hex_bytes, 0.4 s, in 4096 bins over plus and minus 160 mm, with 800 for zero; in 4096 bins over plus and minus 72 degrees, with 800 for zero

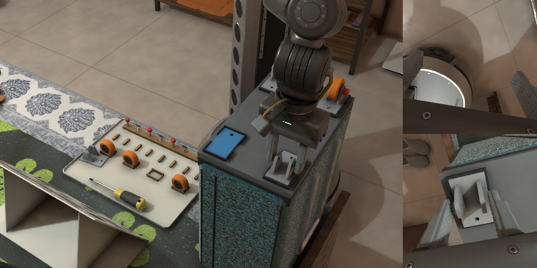R 151 639 614, -1 100 -2, -84 0 54, 44. L 791 886 1334, -1 100 0, 31 0 -95, 110. Base. Camera 1560, 0 68 73, 100 0 0

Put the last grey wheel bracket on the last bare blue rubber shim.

8028086C280080080098B800800800800800800000800800800
